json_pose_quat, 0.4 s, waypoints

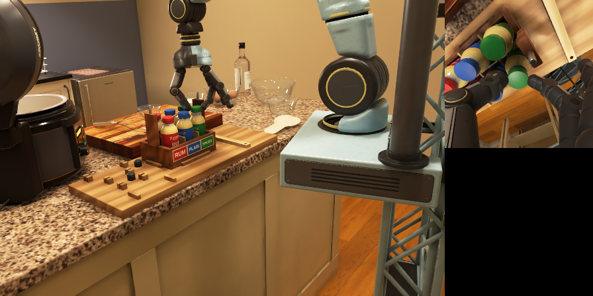R 524 -66 181, -4 4 -100, -82 -57 1, 28, tips 0 -28 175, 30 95 176, 0 23 177, -30 98 175. Camera -44 982 470, 40 -85 -34, -91 -41 -5
{"arm": {"position": [0.524, -0.066, 0.181], "rotation": [0.007, -0.886, 0.463, 0.029], "gripper": 0.028, "thumb": [0.000, -0.028, 0.175], "index": [0.030, 0.095, 0.176], "middle": [0.000, 0.023, 0.177], "ring": [-0.030, 0.098, 0.175]}}

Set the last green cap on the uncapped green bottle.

{"arm": {"position": [0.524, -0.066, 0.174], "gripper": 0.014, "thumb": [0.000, -0.027, 0.175], "index": [0.030, 0.095, 0.177], "middle": [0.000, 0.021, 0.177], "ring": [-0.030, 0.097, 0.176]}}
